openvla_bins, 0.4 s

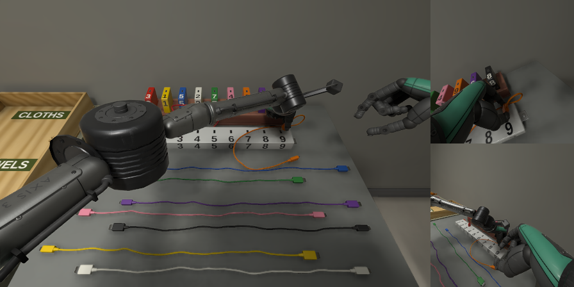R 304 -44 410, -57 51 64, -34 -86 38, 14, tips 15 27 124, 15 67 125, 6 44 74, -10 40 66, -21 39 59. L 220 -62 642, 28 63 72, 4 75 -66, 5, tips 15 -33 124, 15 -61 126, 7 -45 64, -10 -43 57, -22 -42 51. Base. Head 0 44. Camera 520, 0 -65 -76

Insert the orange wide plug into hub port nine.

128 128 128 128 128 128 37 128 128 128 128 128 128 128 128 128 128 128 128 128 128 128 129 133 130 126 128 128 0 128 128 128 129 129 128 128 128 128 128 128 128 128 128 128 128 128 128 128 128
